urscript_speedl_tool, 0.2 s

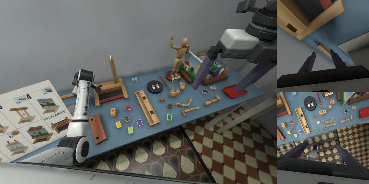R 261 263 238, 0 100 0, 100 0 -9, 128. L -392 538 445, -57 76 30, -19 23 -95, 64. Base. Camera 607, 0 78 63, 100 0 0

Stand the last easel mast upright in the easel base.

speedl(in_tool([0.000, 0.000, 0.000, 0.00, 0.00, 0.00]), a=5) # right
rq_move(0) # right
speedl(in_tool([-0.096, 0.056, 0.086, -0.57, 0.14, -0.35]), a=5) # left
rq_move(127) # left
set_base([0.000, 0.000, 0.00])
